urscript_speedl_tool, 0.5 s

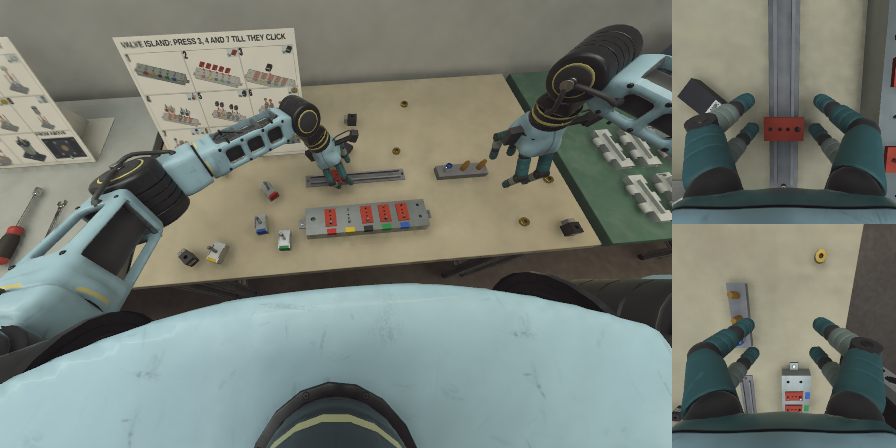R 384 406 313, 22 98 2, 10 0 -100, 60, tips 19 -38 131, 19 38 131, -19 38 131, -19 -38 131. L 18 535 393, 43 90 3, 9 0 -100, 61, tips 19 38 131, 19 -38 131, -19 -38 131, -19 38 131. Base. Camera 571, 0 92 39, 100 0 0

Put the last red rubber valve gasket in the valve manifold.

speedl(in_tool([0.000, 0.000, 0.000, 0.00, 0.00, 0.00]), a=5) # right
rq_move(117) # right
set_thumb([0.000, 0.000, 0.000]) # right
set_index([0.000, 0.000, 0.000]) # right
set_middle([0.000, 0.000, 0.000]) # right
set_ring([0.000, 0.000, 0.000]) # right
speedl(in_tool([-0.002, -0.001, 0.004, 0.00, 0.00, 0.00]), a=5) # left
rq_move(116) # left
set_thumb([0.000, 0.000, 0.000]) # left
set_index([0.000, 0.000, 0.000]) # left
set_middle([0.000, 0.000, 0.000]) # left
set_ring([0.000, 0.000, 0.000]) # left
set_base([0.000, 0.000, 0.000])
